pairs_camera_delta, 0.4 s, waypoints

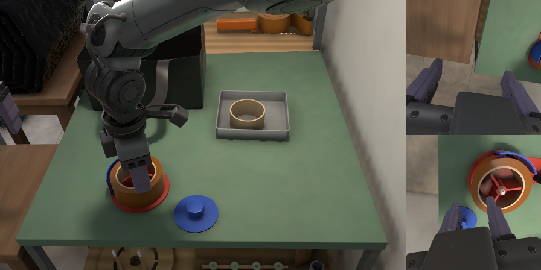R -116 76 693, 5 73 68, -30 -64 71, 41. L -389 -19 677, 6 73 68, 100 -1 -7, 94. Camera 1397, -6 -73 -68

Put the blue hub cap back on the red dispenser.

R: position x=+62 y=+6 z=-13 rotation rx=-2.7 ry=-34.1 rz=-32.1 grip=+19 | L: position x=+0 y=+0 z=+0
